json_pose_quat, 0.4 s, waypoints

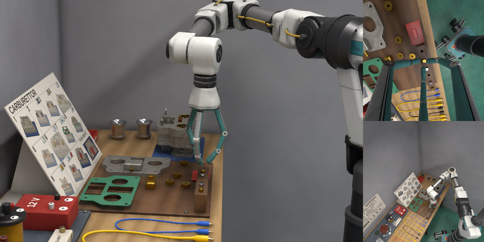R 294 -337 89, 0 0 -100, -19 98 0, 20, tips 0 -17 199, 14 8 199, -14 8 199. Base. Camera 1109 967 644, -48 -83 -28, -87 49 2
{"arm": {"position": [0.294, -0.337, 0.089], "rotation": [0.000, 0.095, -0.995, 0.000], "gripper": 0.020, "thumb": [0.000, -0.017, 0.199], "index": [0.014, 0.008, 0.199], "middle": [-0.014, 0.008, 0.199]}, "base": [0.000, 0.000, 0.000]}

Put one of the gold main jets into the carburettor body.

{"arm": {"position": [0.294, -0.332, 0.068], "rotation": [0.000, 0.092, -0.996, 0.000], "thumb": [0.000, -0.016, 0.199], "index": [0.013, 0.008, 0.199]}}
